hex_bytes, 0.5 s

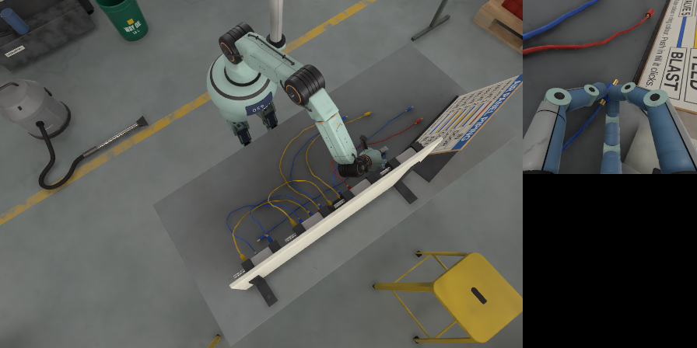R 407 1209 545, 66 59 46, 73 -39 -56, 6, tips 0 -13 145, 6 3 142, -9 10 145. Base. Camera 2083, -8 93 36, 100 8 0

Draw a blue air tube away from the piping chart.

9548A3699800800800F268007D180E8218098177BF829823800800800
